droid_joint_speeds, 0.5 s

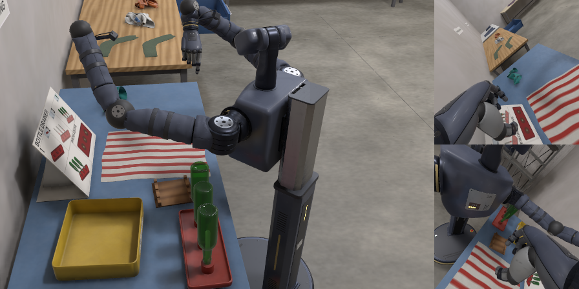R joints 101 23 -59 92 -46 101 135, 374 -34 412, 0 0 -100, -68 73 0, 32, tips 15 14 124, 15 79 125, 6 44 74, -10 40 66, -21 39 60. L joints 97 31 -48 59 83 -97 -19, 646 222 413, 0 0 -100, -68 73 0, 32, tips 15 -14 124, 15 -79 125, 6 -44 74, -10 -40 66, -21 -39 60. Torso joints 661. Base. Camera -582 1197 1163, 46 -67 -58, -81 -58 2

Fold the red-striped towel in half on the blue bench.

[-0.01, 0.00, 0.00, -0.01, 0.00, 0.00, -0.01, 0.66, 0.000, 0.000, 0.000, 0.000, 0.000, 0.000, 0.000, 0.000, 0.000, 0.000, 0.000, 0.000, 0.000, 0.000, 0.000, 0.00, -0.01, -0.01, -0.02, -0.01, 0.00, 0.00, 0.66, 0.000, 0.000, 0.000, 0.000, 0.000, 0.000, 0.000, 0.000, 0.000, 0.000, 0.000, 0.000, 0.000, 0.000, 0.000, 0.000, 0.008, 0.000, -0.025]
